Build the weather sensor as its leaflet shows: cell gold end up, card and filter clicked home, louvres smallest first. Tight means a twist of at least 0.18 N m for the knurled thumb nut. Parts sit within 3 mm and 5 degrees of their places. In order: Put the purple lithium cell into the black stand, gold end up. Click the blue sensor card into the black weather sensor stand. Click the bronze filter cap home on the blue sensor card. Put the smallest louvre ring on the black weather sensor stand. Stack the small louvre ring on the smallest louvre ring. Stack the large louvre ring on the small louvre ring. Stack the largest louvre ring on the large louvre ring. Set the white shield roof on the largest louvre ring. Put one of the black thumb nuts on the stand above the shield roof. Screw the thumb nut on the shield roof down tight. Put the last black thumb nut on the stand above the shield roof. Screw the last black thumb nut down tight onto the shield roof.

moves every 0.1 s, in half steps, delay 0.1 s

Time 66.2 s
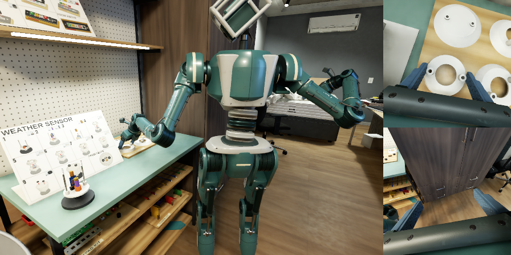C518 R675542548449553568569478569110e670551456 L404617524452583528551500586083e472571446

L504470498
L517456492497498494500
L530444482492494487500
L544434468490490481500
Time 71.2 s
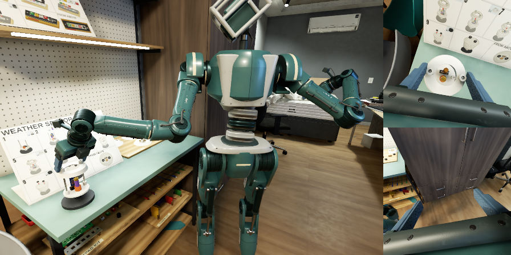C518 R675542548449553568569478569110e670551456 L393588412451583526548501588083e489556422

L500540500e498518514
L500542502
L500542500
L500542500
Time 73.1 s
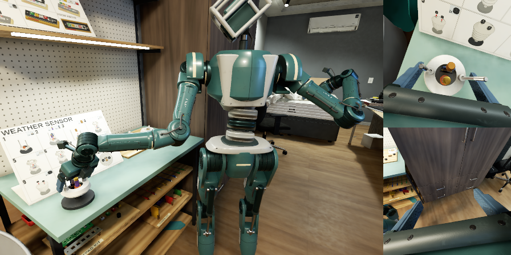C518 R675542548449553568569478569110e670551456 L392606412451583526548501588098e488561427

L515474492e516498496
L525458489498498500500e523494491
L531444494498496498500e530490486
L536430514497492492500e536486483
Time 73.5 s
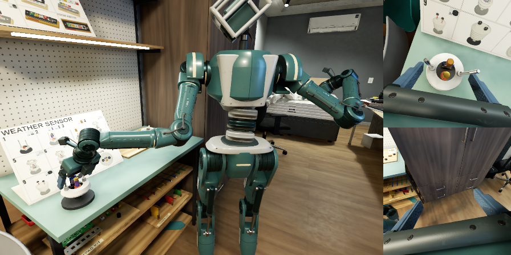C518 R675542548449553568569478569110e670551456 L396601410450583525547501588098e491561426

L537422538496488486500e532484484
L533420556494484485500e523484487
L527424569494484485500e507484489
L520432578494484485500e491484489
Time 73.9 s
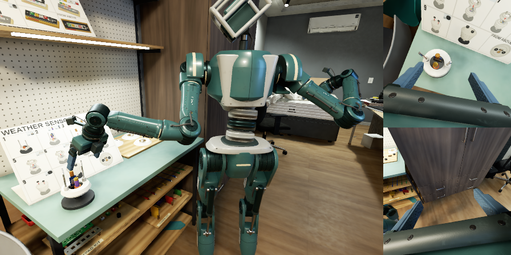C518 R675542548449553568569478569110e670551456 L403584417455588518539501592098e498558423

L515438585496486486500e475486491
L510448592498488488500e463490495
L505456598499490490500e450494500
L501464605499492492500
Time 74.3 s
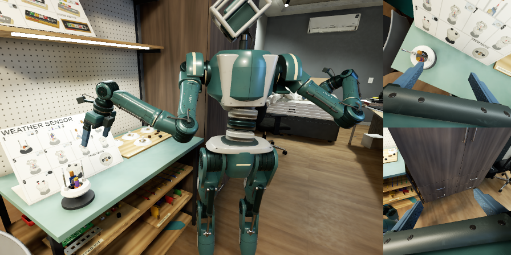C518 R675542548449553568569478569110e670551456 L407571435462592510529501596098e494555421

L499476605499492494500
L500486607499494496500
L500492609500496498500
L500500609e436512534
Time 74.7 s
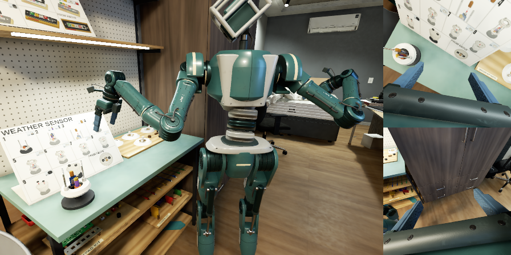C518 R675542548449553568569478569110e670551456 L408565458466594507523501597098e481554423

L502506609502498500500e435498530
L504510608502496500500e436484520
L504514608
L504518608
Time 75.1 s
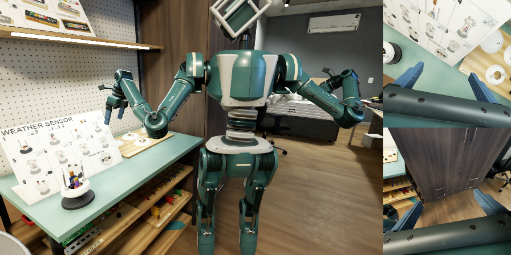C518 R675542548449553568569478569110e670551456 L408566482466594506521501598098e467554429

L504520608
L506520606500498502500e431476543
L506522606e429468545
L507528604502500502500
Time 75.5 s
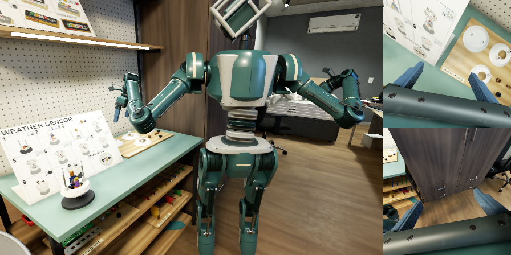C518 R675542548449553568569478569110e670551456 L409570506465594506520501598098e452551439

L507528604502500502500e449496573
L506528606502500502500e452496581
L506528606502500502500
L508530606502500502500
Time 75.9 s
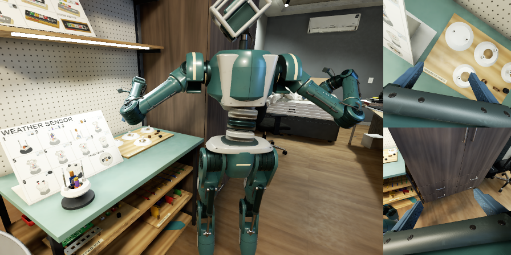C518 R675542548449553568569478569110e670551456 L411577529464593506519501598098e439548455

L508530606502500502500
L507530598502500502500
L508528592
L505528588502500502500e492496582
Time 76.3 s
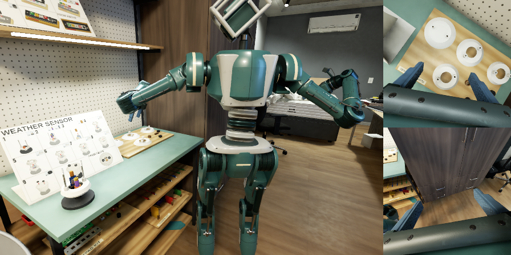C518 R675542548449553568569478569110e670551456 L413583551462592505518502598098e429541474

L505530586
L507532590504500499500
L508536598
L511540603502502502500
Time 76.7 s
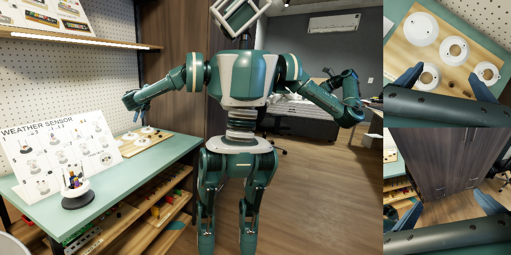C518 R675542548449553568569478569110e670551456 L414590570461592506517501598098e431544492

L513540605e541520600
L515540603502502502500e539502598
L513542601502502502500e542490595
L512542591502502502500e544482591
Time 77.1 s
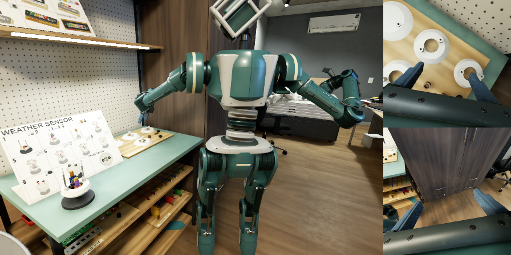C518 R675542548449553568569478569110e670551456 L416598592460591506517501598098e440549513

L510538575e540480576
L509532553e538488558
L508526533502502500500e529496535
L506520517e516498516
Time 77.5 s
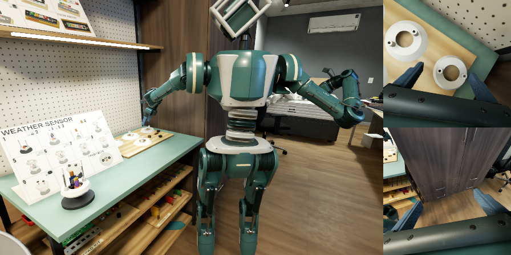C518 R675542548449553568569478569110e670551456 L417606608458591506517501598098e449545530

hold
hold
hold
hold
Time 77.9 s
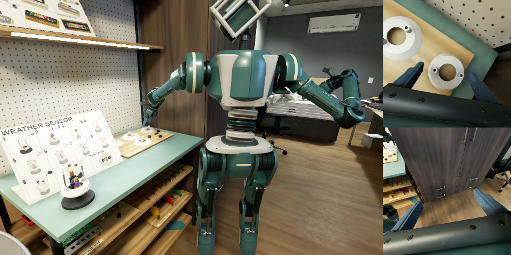C518 R675542548449553568569478569110e670551456 L418609610459591507518501598098e451545533

L501512504
L501522506
L501530506e514496512
L501534506502500502500
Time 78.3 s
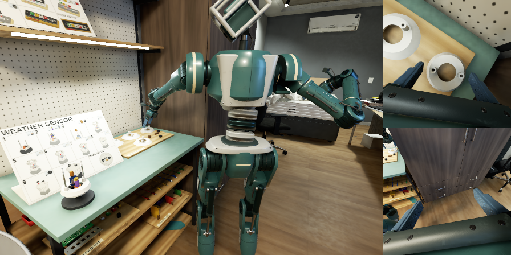C518 R675542548449553568569478569110e670551456 L418612611459591507518501598098e452545534

L499528504
L500518502
hold
L500502500
